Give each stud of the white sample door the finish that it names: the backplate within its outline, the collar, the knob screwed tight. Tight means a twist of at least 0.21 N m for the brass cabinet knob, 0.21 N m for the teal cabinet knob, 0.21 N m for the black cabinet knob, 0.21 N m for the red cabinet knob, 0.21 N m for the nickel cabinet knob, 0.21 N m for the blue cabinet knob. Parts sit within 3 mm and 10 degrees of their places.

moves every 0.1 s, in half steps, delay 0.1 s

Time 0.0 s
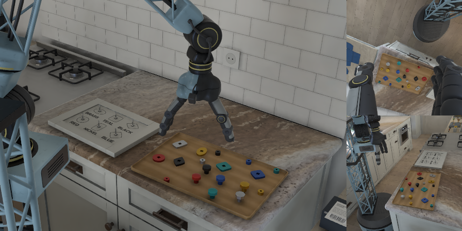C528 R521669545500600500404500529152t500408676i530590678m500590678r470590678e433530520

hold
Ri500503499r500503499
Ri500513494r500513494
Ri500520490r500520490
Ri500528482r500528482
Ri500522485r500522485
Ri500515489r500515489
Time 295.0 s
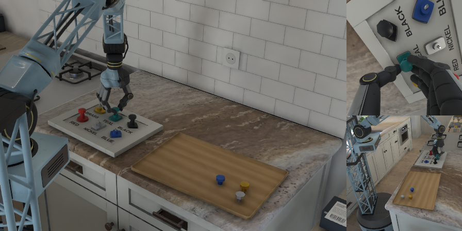C528 R447733700499600500401499483021t500482673i530515674m500526678r470529678e449586615

R507500493500606497500
R506500491500606497500
R504500490500608497500
R503500489500610497500
R501500487499610496500
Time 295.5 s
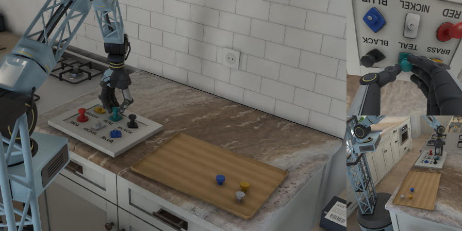C528 R449733699499600500429499571021t500482673i530515674m500526678r470529678e437582618

R500500489497610497500
R497500489497610497500
R494500489499610499500
R493500490497610497500
R491500492497610497500
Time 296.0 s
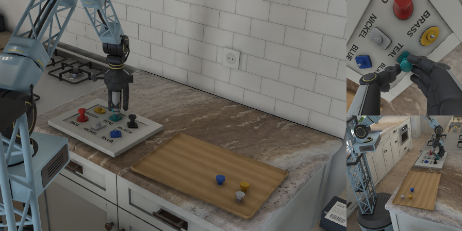C528 R449733696499600501520499598021t500482673i530515674m500526678r470529678e424579621

R490500493497610497500
R489500494499610499500
R489500497497608500500
R490500499497606500500
R490500502497604500500
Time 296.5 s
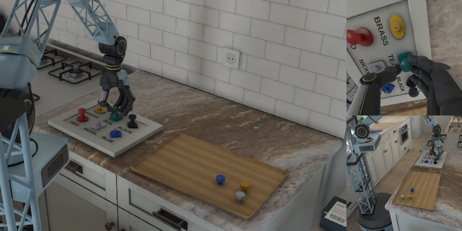C528 R446733695500600501592500539021t500482673i530515674m500526678r470529678e408581625

R490500502500604500500
R492500503500604500500
R493500504500604500500
R494500506499602501500e445528516
R496500507500600500500
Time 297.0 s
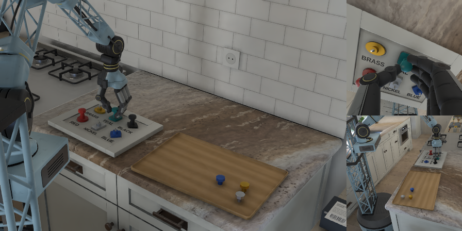C528 R444733696501600500586500449021t500482673i530515674m500526678r470529678e393586629

R497500509500600500500
R499500507501594501500
R500500506501584501500
R501498504501568501500
R501500504500554500500
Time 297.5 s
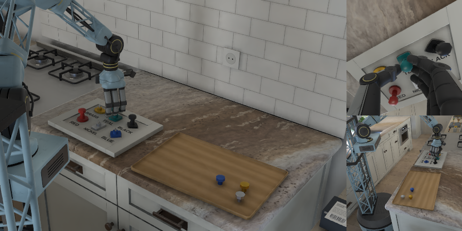C528 R444733698500600500523500403021t500482673i530515673m500526678r470529678e383593632

R501498501500538500500
R500498500503526500500
R500498500503516500500
hold
hold
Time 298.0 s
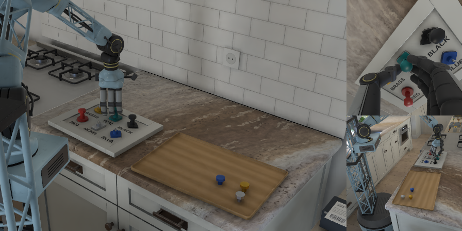C528 R444733699500600499499499400021t500482673i530515673m500526678r470529678e381595633

R500498497t500522488i500488495m500484495
Rt500509496i500495498m500494498
R500498494t500499500i500500501m500500501
Ri500501500m500501500r500501500
Rr500502500
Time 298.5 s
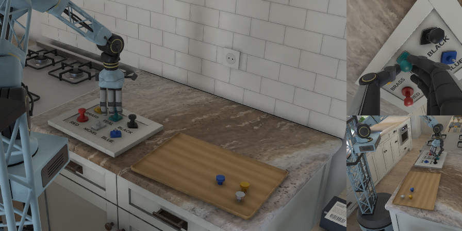C528 R444733699500600500499500400025t500479674i530515674m500527678r470529678e381594632

Rt500501499i500502500m500501500
Rt500499499i500504500m500503500r500504500
Rt500492500i500512502m500507500r500506500
Rt500487501i500517503
Rt500486502i500518504m500503500r500503500
R500494500t500492502i500509503m500499500r500500501
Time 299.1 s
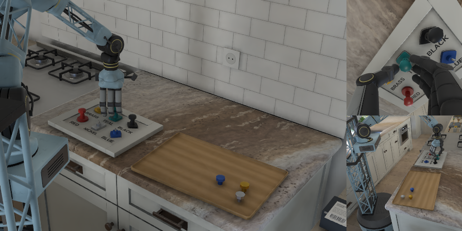C528 R444733698500600500498500400040t500471674i530527676m500534678r470535678e381594632

R500484500i500502501r500498500
R500468500m500499500r500497500
R501458499
R506462494500496500500
R515474484500492500500
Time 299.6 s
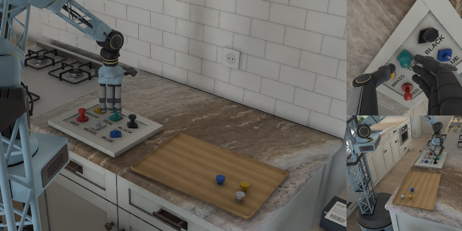C528 R444727698500600500498500400044t500465676i530532677m500533678r470533678e381589630

R535488467499484501500i500500501
R557496447499474501500
R577500427497462500500e555472487
R588498416497456500500e565466482
R594498410497454500500e573466479
